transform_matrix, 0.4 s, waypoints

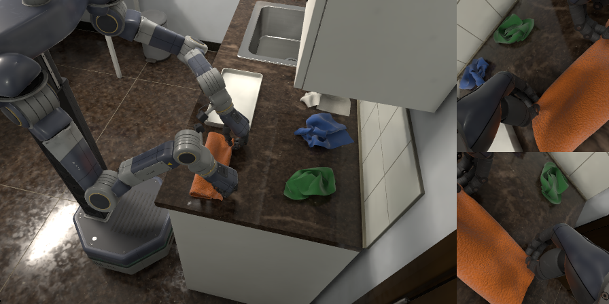R 547 -161 934, -14 -3 -99, 96 23 -14, 0, tips 17 42 121, 24 58 124, 6 56 123, -10 42 56, -22 42 51. L 541 23 934, -13 3 -99, -97 21 14, 0, tips 16 -44 122, 21 -61 125, 4 -58 124, -12 -56 122, -28 -58 109. Base. Camera 658 -655 1761, -11 61 -79, 97 23 3
right matrix: -0.235 0.962 -0.138 0.547 0.972 0.234 -0.027 -0.161 0.007 -0.140 -0.990 0.934; gripper: 0.000; thumb: 0.017 0.042 0.121; index: 0.024 0.058 0.124; middle: 0.006 0.056 0.123; ring: -0.010 0.042 0.056; little: -0.022 0.042 0.051
left matrix: -0.212 -0.968 -0.133 0.541 -0.977 0.211 0.028 0.023 0.001 0.136 -0.991 0.934; gripper: 0.000; thumb: 0.016 -0.044 0.122; index: 0.021 -0.061 0.125; middle: 0.004 -0.058 0.124; ring: -0.012 -0.056 0.122; little: -0.028 -0.058 0.109
base: 0.000 0.000 0.000

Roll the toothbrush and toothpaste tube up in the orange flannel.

right matrix: -0.235 0.962 -0.137 0.548 0.972 0.233 -0.027 -0.161 0.007 -0.140 -0.990 0.935; gripper: 0.021; thumb: 0.015 0.029 0.125; index: 0.023 0.065 0.125; middle: 0.006 0.064 0.125; ring: -0.010 0.040 0.065; little: -0.021 0.039 0.058
left matrix: -0.213 -0.968 -0.130 0.542 -0.977 0.211 0.028 0.024 0.001 0.133 -0.991 0.934; gripper: 0.022; thumb: 0.015 -0.028 0.125; index: 0.021 -0.065 0.126; middle: 0.004 -0.064 0.125; ring: -0.012 -0.065 0.122; little: -0.028 -0.067 0.109
